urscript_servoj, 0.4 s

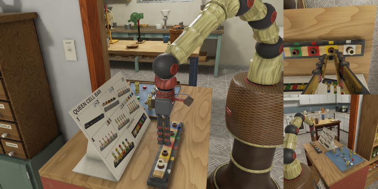R joints -35 44 17 59 0 60 56, 647 435 112, 0 -1 -100, 36 93 -1, 19. Torso joints 261. Base. Camera 749 1093 595, -3 -91 -42, -100 5 -4
servoj([-0.6151, 0.7620, 0.2976, 1.0370, -0.0063, 1.0438, 0.9848])
rq_move(218)
set_torso([0.261])
set_base([0.000, 0.000, 0.0000])

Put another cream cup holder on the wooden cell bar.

servoj([-0.6170, 0.7736, 0.3061, 1.0358, -0.0030, 1.0200, 0.9850])
rq_move(235)
set_base([0.000, 0.000, 0.0001])
